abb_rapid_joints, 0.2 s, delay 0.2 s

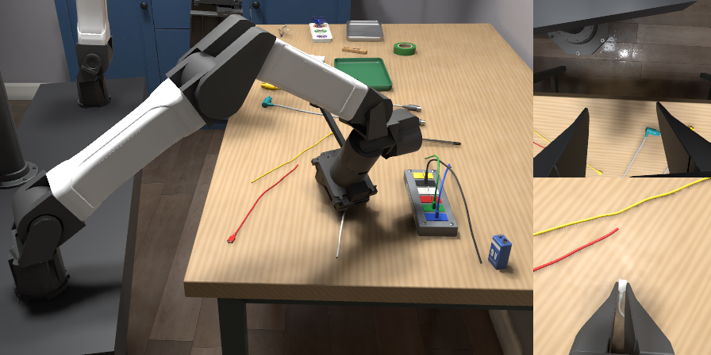R joints 18 61 62 56 57 93, 492 -20 814, -15 53 -84, 96 27 0, 9. L joints 4 5 97 84 90 1, 285 285 992, -11 2 -99, 5 100 1, 75. Camera 283 -933 1369, 10 85 -51, 99 -13 -2
T_ROB_R: MoveAbsJ [18.3,61.0,61.6,55.6,56.9,93.3], vmax, fine, tool0;
T_ROB_R: g_MoveTo 8.7;
T_ROB_L: MoveAbsJ [3.9,5.0,97.0,84.1,90.5,1.0], vmax, fine, tool0;
T_ROB_L: g_MoveTo 75.0;

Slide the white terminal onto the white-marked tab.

T_ROB_R: MoveAbsJ [18.4,57.5,57.7,59.1,65.2,83.6], vmax, fine, tool0;
T_ROB_R: g_MoveTo 0.0;
